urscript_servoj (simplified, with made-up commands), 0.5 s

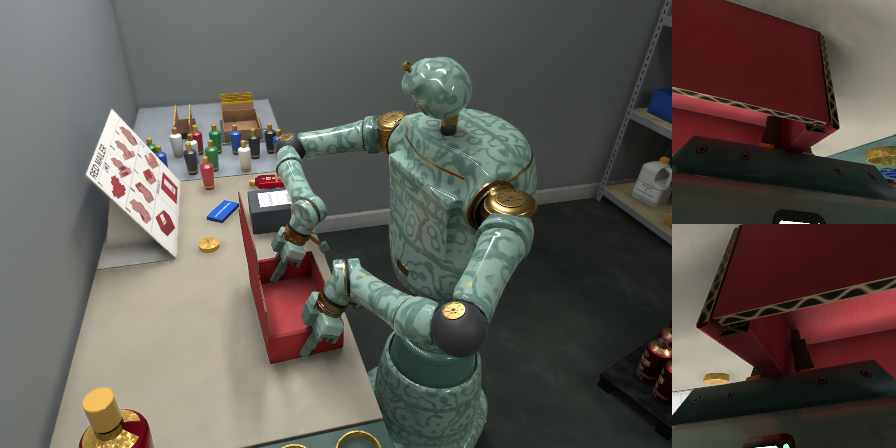R joints 83 35 -97 119 74 -101 126, 475 -126 26, 49 -4 -87, 9 100 0, 21. L joints 88 42 -102 118 71 -84 107, 488 148 24, 47 -5 -88, 8 100 -1, 11. Torso joints 336. Base. Camera 731 879 875, -33 -76 -56, -92 39 1
right: servoj([1.4497, 0.6132, -1.6987, 2.0774, 1.2966, -1.7644, 2.1968])
right: rq_move(207)
left: servoj([1.5320, 0.7292, -1.7796, 2.0656, 1.2382, -1.4704, 1.8605])
left: rq_move(229)
set_torso([0.336])
set_base([0.000, 0.000, 0.0000])

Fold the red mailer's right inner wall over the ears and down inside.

right: servoj([1.4173, 0.6095, -1.7162, 2.0759, 1.2169, -1.7411, 2.1994])
right: rq_move(213)
left: servoj([1.5037, 0.7250, -1.7924, 2.0578, 1.1668, -1.4740, 1.9069])
left: rq_move(233)
set_torso([0.334])
set_base([0.000, 0.000, -0.0001])
